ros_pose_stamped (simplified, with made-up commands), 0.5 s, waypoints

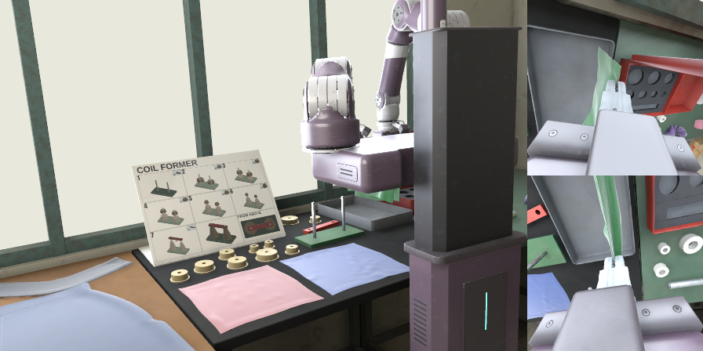R 379 -229 181, -1 0 -100, 8 -100 0, 3. L 556 -216 181, 14 -33 -93, 8 -93 35, 2. Base. Camera -838 746 460, 90 -39 -18, -41 -91 -7
right_pose: {position: {x: 0.3793, y: -0.2290, z: 0.1815}, orientation: {x: -0.999, y: -0.040, z: 0.003, w: 0.001}}
right_gripper: {position: 0.0031}
left_pose: {position: {x: 0.5556, y: -0.2159, z: 0.1807}, orientation: {x: 0.981, y: 0.050, z: 0.064, w: 0.174}}
left_gripper: {position: 0.0023}
base: {forward: 0.0000, left: 0.0000, turn_left: 0.000}

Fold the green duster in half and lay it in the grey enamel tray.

right_pose: {position: {x: 0.3818, y: -0.2355, z: 0.1664}, orientation: {x: -0.999, y: -0.040, z: 0.004, w: 0.001}}
right_gripper: {position: 0.0060}
left_pose: {position: {x: 0.5547, y: -0.2231, z: 0.1664}, orientation: {x: 0.981, y: 0.054, z: 0.069, w: 0.174}}
left_gripper: {position: 0.0000}
base: {forward: 0.0001, left: 0.0000, turn_left: 0.000}
